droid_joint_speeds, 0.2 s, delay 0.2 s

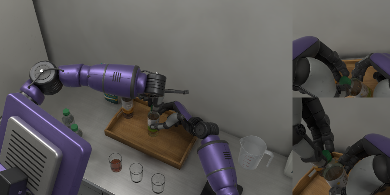R joints 65 35 -55 88 96 -49 33, 844 -50 122, -28 77 -57, 94 34 0, 54, tips 26 42 218, 41 121 219, 11 122 219, -17 75 98, -39 73 89. L joints 113 -1 -97 72 74 -102 105, 838 -44 232, 0 2 -100, -80 -61 -1, 21, tips 27 -59 217, 42 -106 220, 11 -106 219, -17 -71 106, -37 -70 96. Torso joints 434. Camera -192 -586 1491, 61 34 -72, 49 -87 0

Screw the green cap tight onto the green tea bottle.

[0.00, 0.00, 0.00, 0.00, 0.00, 0.00, 0.00, 0.77, 0.000, 0.000, 0.000, 0.000, 0.000, 0.000, 0.000, 0.000, 0.000, 0.000, 0.000, 0.000, 0.000, 0.000, 0.000, -0.09, 0.37, 0.14, 0.39, -0.11, 0.58, -0.91, 0.96, 0.000, 0.000, 0.000, 0.000, 0.000, 0.000, 0.000, 0.000, 0.000, 0.001, -0.004, -0.012, 0.000, -0.002, -0.006, 0.000]
